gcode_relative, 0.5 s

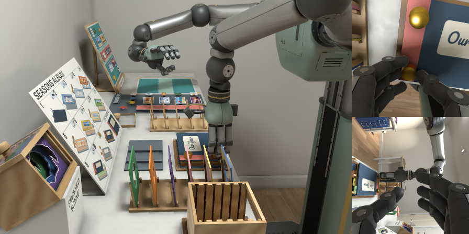R 531 -92 229, -55 84 -1, -1 0 100, 20, tips 0 -20 145, 23 18 146, 0 18 147, -23 18 147. L 431 268 50, 0 0 -100, 4 -100 0, 20, tips 0 17 144, 23 -12 145, 0 -21 147, -23 -12 145. Base. Camera 628 1124 471, -9 -93 -35, -100 9 1

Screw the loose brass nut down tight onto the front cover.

T1 G91 G1 X0.0 Y0.0 Z0.0 A0.0 B0.0 C0.0 S19.8
T2 G91 G1 X0.0 Y-0.3 Z-0.6 A-0.1 B0.1 C-14.7 S27.2
T2 M100 (thumb) 0.0 6.7 1.2
T2 M100 (index) 0.0 -4.4 0.1
T2 M100 (middle) 0.0 -7.5 1.2
T2 M100 (ring) 0.0 -5.0 0.1
